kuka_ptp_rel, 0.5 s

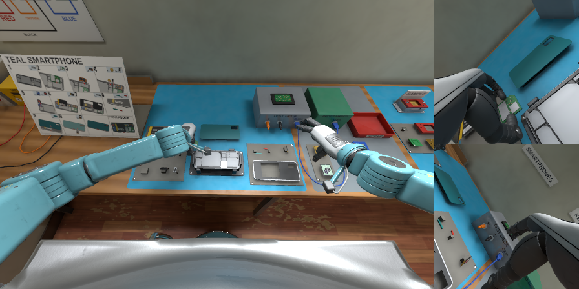R joints 7 76 -37 133 -10 -40 67, 434 -295 127, 43 -6 -90, 85 36 39, 96, tips 15 -12 123, 21 106 124, 4 106 125. L joints 46 29 -70 109 10 -81 71, 473 95 48, 3 0 -100, -100 0 -3, 20, tips 17 -22 107, 17 -70 108, 6 -45 64. Torso joints 306. Base. Head 0 58. Camera 137 0 587, 53 0 -85, 0 -100 0

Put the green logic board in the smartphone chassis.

L: PTP_REL {A1 -0.93, A2 -16.61, A3 -5.90, A4 -4.45, A5 -7.25, A6 -9.81, A7 5.25}
L: GRIP(4.4)
